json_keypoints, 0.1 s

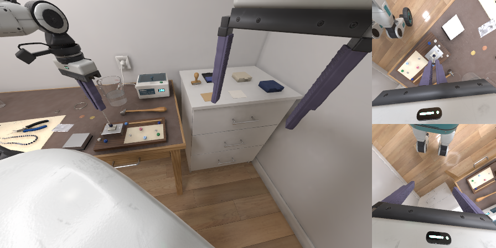R 369 51 309, 0 0 -100, 0 100 0, 128. L 281 541 168, 0 0 -100, -13 99 0, 11. Camera 138 46 450, 60 40 -69, 55 -83 0
{"right": {"points": [368.7, 50.7, 428.8, 368.6, -23.0, 308.6, 368.8, 125.0, 309.0]}, "left": {"points": [280.9, 541.3, 287.8, 279.3, 556.5, 167.8, 283.4, 525.6, 167.9]}}

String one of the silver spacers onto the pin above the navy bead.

{"right": {"points": [368.7, 50.9, 428.8, 368.6, -22.8, 308.6, 368.7, 125.2, 308.9]}, "left": {"points": [281.0, 541.3, 282.8, 279.6, 555.0, 162.8, 283.3, 527.1, 162.9]}}
